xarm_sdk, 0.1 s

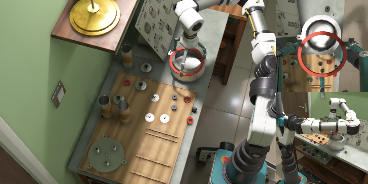R 412 -271 177, 1 2 -100, -84 55 0, 157, tips 0 -84 200, 74 43 200, -73 44 201. Base. Camera 279 739 1747, 17 -44 -88, -96 -29 -4
arm.set_servo_cartesian([412.5, -270.6, 177.4, 179.8, 1.1, -123.2])
arm.set_gripper_position(761)
arm.move_thumb(0.0, -83.6, 200.1)
arm.move_index(73.7, 43.4, 200.4)
arm.move_middle(-73.0, 43.5, 200.5)
base.move(0.0, 0.0, 0.0)

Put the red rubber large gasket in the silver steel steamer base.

arm.set_servo_cartesian([412.9, -325.4, 164.0, 180.0, 0.3, -123.4])
arm.set_gripper_position(688)
arm.move_thumb(0.0, -45.2, 203.1)
arm.move_index(22.2, 12.0, 202.3)
arm.move_middle(-22.9, 12.9, 202.3)
